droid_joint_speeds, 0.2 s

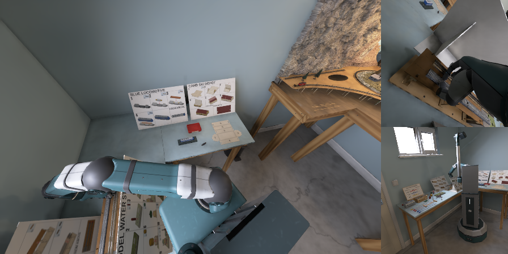R joints -56 69 59 89 168, 358 426 83, -11 5 -99, -42 -91 0, 0, tips 20 36 106, 21 57 107, 6 45 63. Torso joints 772. Base. Camera 5 132 858, 53 -34 -78, -54 -84 0

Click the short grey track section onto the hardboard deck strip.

[0.03, 0.03, -0.06, 0.03, -0.03, 0.97, 0.004, -0.049, 0.014, 0.004, 0.036, 0.011, 0.000, 0.000, 0.000, 0.000, -0.001, 0.000, 0.01]
